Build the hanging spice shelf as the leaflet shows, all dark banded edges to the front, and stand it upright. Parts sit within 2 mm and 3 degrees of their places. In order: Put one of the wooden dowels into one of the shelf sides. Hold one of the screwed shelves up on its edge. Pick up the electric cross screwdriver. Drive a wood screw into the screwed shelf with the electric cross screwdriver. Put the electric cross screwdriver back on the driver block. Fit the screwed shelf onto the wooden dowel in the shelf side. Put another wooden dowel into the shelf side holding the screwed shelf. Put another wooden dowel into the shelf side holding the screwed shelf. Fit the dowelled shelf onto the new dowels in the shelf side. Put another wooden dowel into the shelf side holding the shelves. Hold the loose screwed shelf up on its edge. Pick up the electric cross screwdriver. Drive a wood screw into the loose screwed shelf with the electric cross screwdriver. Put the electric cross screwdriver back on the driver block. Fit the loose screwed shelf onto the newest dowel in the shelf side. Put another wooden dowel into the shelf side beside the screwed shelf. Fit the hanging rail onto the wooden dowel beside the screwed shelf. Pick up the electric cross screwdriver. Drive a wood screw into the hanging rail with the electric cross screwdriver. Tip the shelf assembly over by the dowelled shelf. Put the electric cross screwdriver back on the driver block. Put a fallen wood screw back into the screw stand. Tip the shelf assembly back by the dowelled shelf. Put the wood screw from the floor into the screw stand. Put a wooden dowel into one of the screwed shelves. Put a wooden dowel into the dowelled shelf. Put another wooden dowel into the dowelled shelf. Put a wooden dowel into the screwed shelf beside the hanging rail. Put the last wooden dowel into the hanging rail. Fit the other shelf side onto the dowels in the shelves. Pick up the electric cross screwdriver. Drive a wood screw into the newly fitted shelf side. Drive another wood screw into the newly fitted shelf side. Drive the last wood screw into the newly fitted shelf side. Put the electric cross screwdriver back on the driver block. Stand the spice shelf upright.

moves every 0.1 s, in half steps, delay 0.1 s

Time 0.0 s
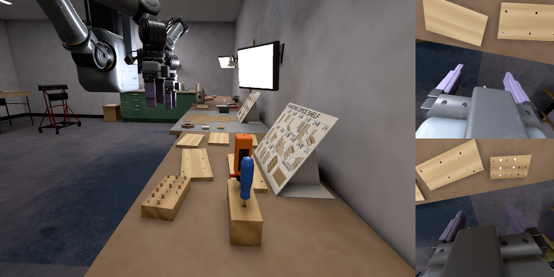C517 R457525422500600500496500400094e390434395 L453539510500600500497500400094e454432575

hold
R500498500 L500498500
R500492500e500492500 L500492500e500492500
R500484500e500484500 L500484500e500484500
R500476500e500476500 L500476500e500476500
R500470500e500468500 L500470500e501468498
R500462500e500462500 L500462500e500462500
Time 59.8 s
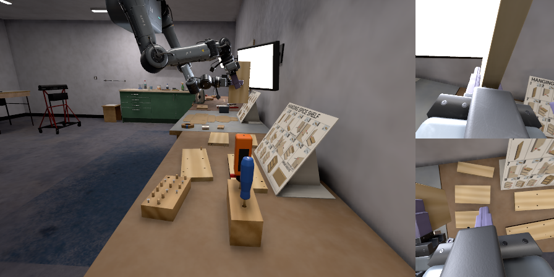C517 R539514526542591503506500400000e443484474 L549507565600500506506500400022e452480622

Le457518489
Le461516488
hold
hold
hold
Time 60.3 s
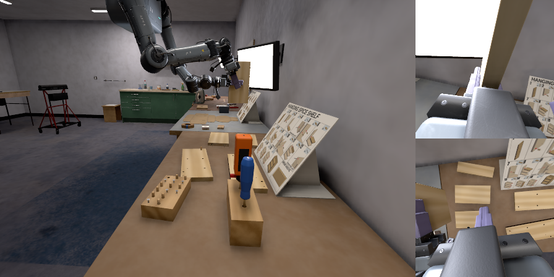C517 R539514526542591503506500400000e443484474 L549507565600500506506500400022e445483620

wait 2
B498497500
B493491501
B487483502
B481475502
B476468503
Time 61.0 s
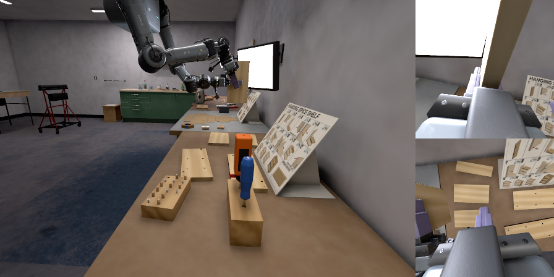C517 R535514522542591503506500400000e438484468 L545507561600500507507500400022e439483614

B471462504
B467457505
B464452505
B462449505
L501498498 B460447505
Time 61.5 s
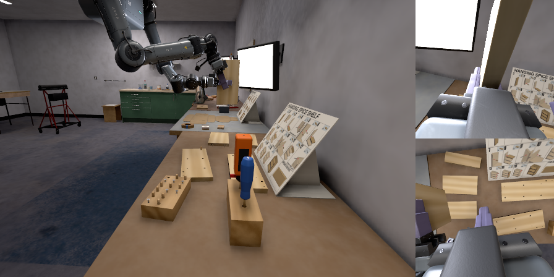C517 R517514501542591503508500400000e420484444 L527507540600500508508500400022e419483590

B460447505
B460447505
B461449505
B464452505
B467456505
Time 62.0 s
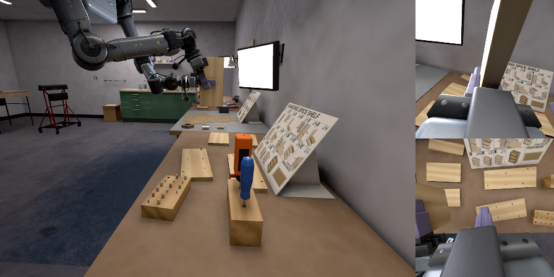C517 R494514475542591504510500400000e400484417 L504507514599500510510500401022e395483562

B471461504
B475467503
B480473502
B486481502
B492489501
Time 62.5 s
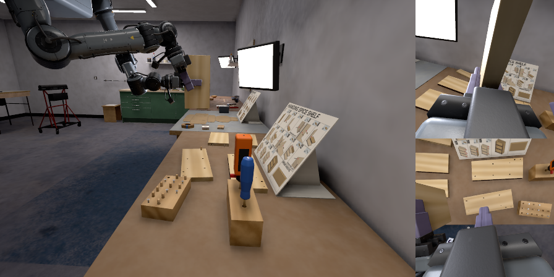C517 R481514457542591505511500401000e388484400 L489507496599500511511500401022e382483546

hold
hold
hold
hold
hold
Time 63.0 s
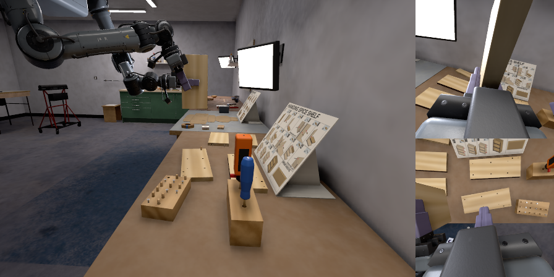C517 R480514456542591505511500401000e387484399 L488507495599500512512500401022e381483545

L500500500
R500508500e500508500 L500506500e500508500
R500520500e500520500 L500518500e500520500
R500532500e500534500 L500532500e500532500
R500542500e500540500 L500540500e500540500
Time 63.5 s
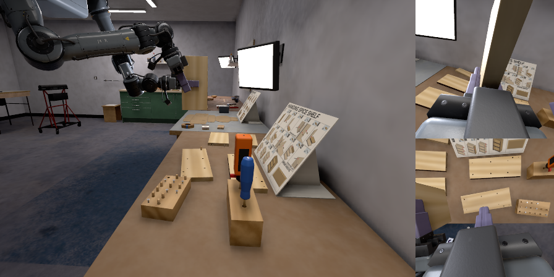C517 R480517456542591505511500401000e387488399 L488510495599500512512500401022e381487545

R500550500e498542499 L500548500e499542497
R500548500e498540499 L502548501e499542497
R500542500e501540498 L502542501e500540500
R502540501e500540500 L500538500e500540500
R503540499e500540500 L500538500e500540500
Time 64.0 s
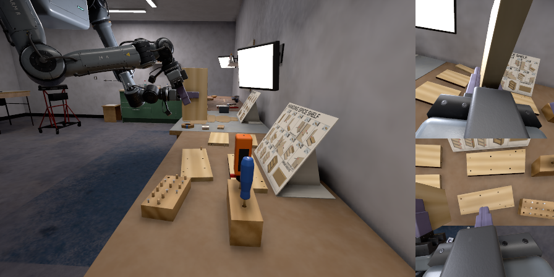C517 R480530456542591505511500401000e387500399 L488523495599500512512500401022e381499544

R500540500e500540500 L500540500e500540500
R500538500e500540500 L502536501e501540503
R500538500e500540500 L500536500e501540503
R500538500e500540500 L500538500e500540500
R500540500e500540500 L500540500e498540499
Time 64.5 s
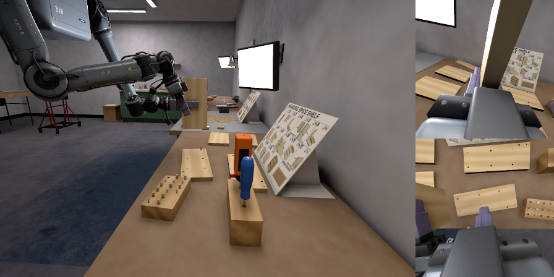C517 R480541456542591505511500401000e387511399 L488534495599500512512500401022e381510544

R500540500e500540500 L502538501e500540500
R500540500e500540500 L502538501e500540500
R502538501e500540500 L500538500e502540501
R502538501e500540500 L500538500e502540501
R500532500e502540501 L500530500e500540504
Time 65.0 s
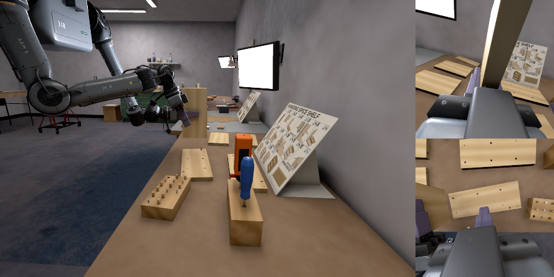C517 R480552456542591505511500401000e387522399 L488545495599500512512500401022e381521544

R500522500e501534503 L500520500e502532505
Re501518503 Le501516503
L502500501
hold
hold
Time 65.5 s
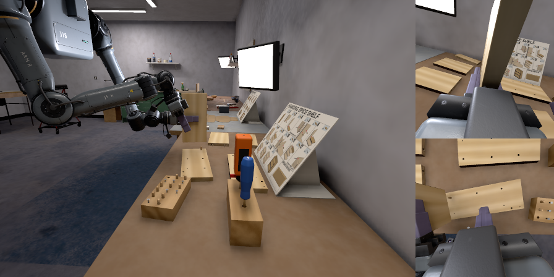C517 R480555456542591505511500401000e387526399 L488549495599500512512500401022e381525545

hold
hold
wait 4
L501514498
L499530497501502503500
L498528499
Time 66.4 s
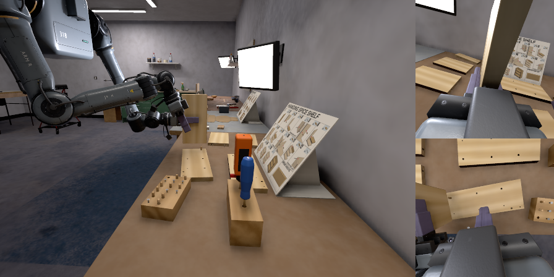C517 R480556456542591505511500401000e387526399 L488552495599501511511500401022e381526544

L499518502
L502512501
L501508498
L500506500
L500506500
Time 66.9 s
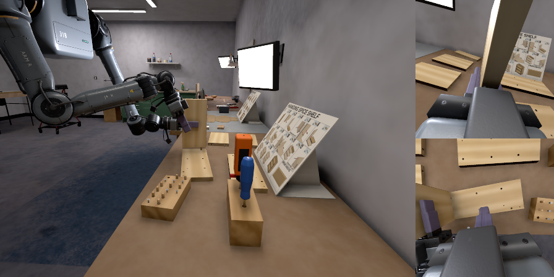C517 R480556456542591505511500401000e387526399 L488556495599501511511500401022e380526542

L500508500
L500512500
L500514500
L502516501
hold
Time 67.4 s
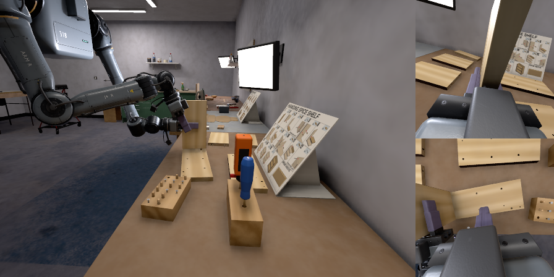C517 R480556456542591505511500401000e387526399 L488557495599501511511500401022e380526541

L500512500
hold
hold
L502516501
L502522501
L502526501
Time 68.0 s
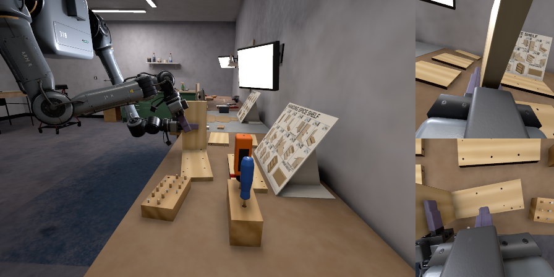C517 R480556456542591505511500401000e387526399 L488558495599501511511500401022e380526541

L500528500
L500530500
L502532501
L502530501
hold
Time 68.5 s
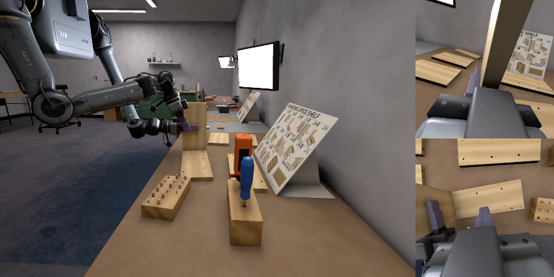C517 R480556456542591505511500401000e387526399 L488560495599501511511500401022e380527540

L500528500
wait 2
R518492462501502498540 L500514500
R536484424500504496540 L500502500500500500500
R543480408501506494540 L500500500
R543480412501506494540
R543482414500506496540
